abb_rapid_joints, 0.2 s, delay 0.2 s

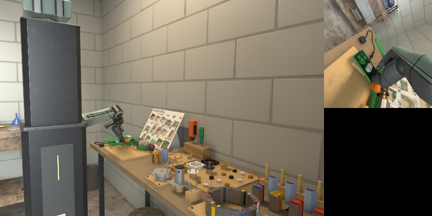R joints 83 3 97 37 -72 -93, 264 -486 68, 4 -44 -90, 100 -2 5, 10, tips 20 35 148, 21 75 150, 8 54 76, -14 52 68. Torso joints 809. Base. Camera -1209 154 431, 83 -56 -9, -56 -83 1
MoveAbsJ [82.5,3.2,97.0,37.4,-71.7,-92.8], vmax, fine, tool0;
g_MoveTo 10.1;
Set_thumb [19.5,35.3,148.0];
Set_index [20.9,74.7,149.8];
Set_middle [8.3,54.3,75.9];
Set_ring [-13.5,52.2,67.5];
Set_torso [809.0];
Set_base [0.0,0.0,0.0];

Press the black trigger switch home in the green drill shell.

MoveAbsJ [82.5,4.2,96.7,36.8,-73.5,-90.3], vmax, fine, tool0;
g_MoveTo 0.0;
Set_thumb [21.2,53.8,142.5];
Set_index [23.7,57.7,144.1];
Set_middle [8.2,53.5,76.5];
Set_ring [-13.5,52.3,67.6];
